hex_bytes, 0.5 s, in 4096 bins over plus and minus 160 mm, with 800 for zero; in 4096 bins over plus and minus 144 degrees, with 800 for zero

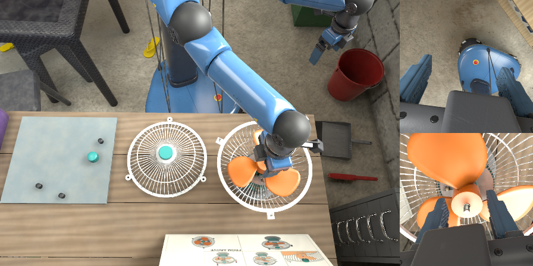R 187 754 229, 0 100 0, -17 0 98, 56. L 439 817 637, 0 100 0, -82 0 -57, 94. Base. Camera 918, 1 92 38, 100 -2 0

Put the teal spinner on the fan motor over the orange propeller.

A1582A6468038007D07E1800800800800800800000800800800
